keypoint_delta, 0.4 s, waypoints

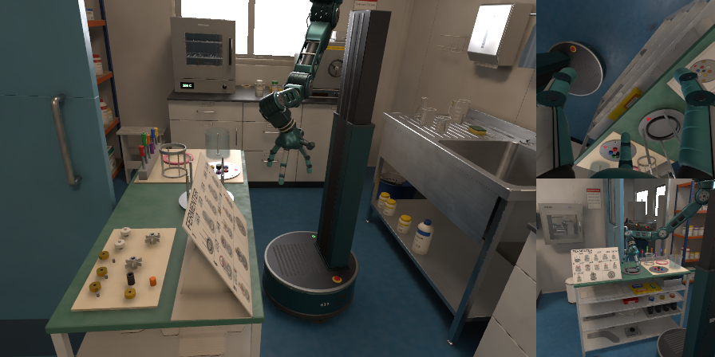R 90 479 1083, -1 100 -1, -97 -1 -26, 148, tips 0 -84 153, 73 42 153, -73 42 153. Base. Camera 655, 2 43 90, 100 -5 0

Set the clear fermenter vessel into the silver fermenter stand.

R413530544461505559528493430
